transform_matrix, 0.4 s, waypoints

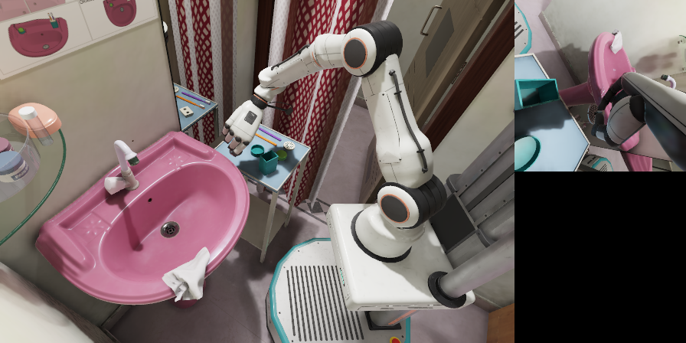R 484 -400 801, 40 -14 -91, 34 94 0, 0, tips 25 51 154, 26 80 157, 9 64 89, -14 61 80, -31 59 72. Base. Camera 478 379 1572, -8 -65 -75, -100 4 7
matrix: -0.852 0.339 0.399 0.484 0.307 0.941 -0.144 -0.400 -0.424 0.000 -0.906 0.801; gripper: 0.000; thumb: 0.025 0.051 0.154; index: 0.026 0.080 0.157; middle: 0.009 0.064 0.089; ring: -0.014 0.061 0.080; little: -0.031 0.059 0.072
base: 0.000 0.000 0.000

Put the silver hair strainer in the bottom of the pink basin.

matrix: -0.839 0.374 0.395 0.550 0.340 0.928 -0.154 -0.322 -0.424 0.005 -0.906 0.836; thumb: 0.025 0.056 0.152; index: 0.027 0.075 0.154; ring: -0.015 0.061 0.080; little: -0.030 0.059 0.073
